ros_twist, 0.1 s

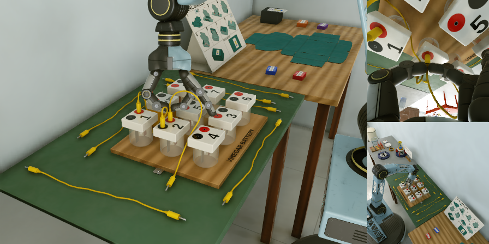R 602 99 130, -10 22 -97, -90 -43 0, 1, tips 0 -14 156, 30 111 168, 0 10 159, -30 111 167. Base. Camera 215 894 598, 35 -80 -50, -92 -40 0

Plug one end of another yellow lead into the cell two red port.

twist: {linear: {x: 0.000, y: 0.000, z: 0.019}, angular: {x: 0.00, y: 0.00, z: 0.00}}
gripper: {position: 0.016}
thumb: {thumb_x: 0.000, thumb_y: -0.020, thumb_z: 0.009}
index: {index_x: 0.000, index_y: 0.011, index_z: -0.017}
middle: {middle_x: 0.000, middle_y: 0.050, middle_z: 0.018}
ring: {ring_x: 0.000, ring_y: 0.010, ring_z: -0.008}
cmd_vel: {linear: {x: 0.000, y: 0.000}, angular: {z: 0.00}}
